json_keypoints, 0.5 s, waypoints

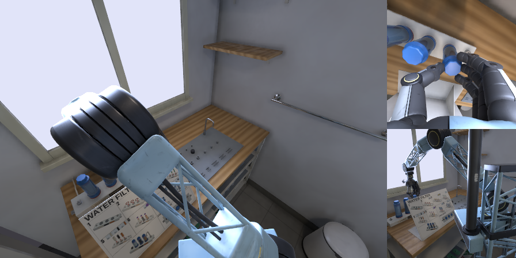R 575 552 1018, 6 -5 -100, 84 -53 8, 34, tips 0 -27 175, 30 20 177, 0 30 179, -30 20 177. Base. Camera 25 195 1637, 76 -8 -64, -10 -99 0
{"arm": {"points": [566.9, 558.3, 1137.8, 552.0, 566.7, 1016.0, 597.2, 538.1, 1020.3], "thumb": [0.0, -26.8, 175.5], "index": [30.3, 19.8, 176.6], "middle": [0.0, 30.1, 178.9], "ring": [-30.3, 19.8, 176.7]}, "base": [0.0, 0.0, 0.000]}

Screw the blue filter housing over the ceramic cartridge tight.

{"arm": {"points": [578.4, 563.5, 1137.0, 577.0, 573.0, 1015.8, 578.8, 534.1, 1019.0], "thumb": [0.0, -16.7, 172.3], "index": [30.3, 20.4, 176.7], "middle": [0.0, 18.1, 176.0], "ring": [-30.3, 20.2, 176.7]}}
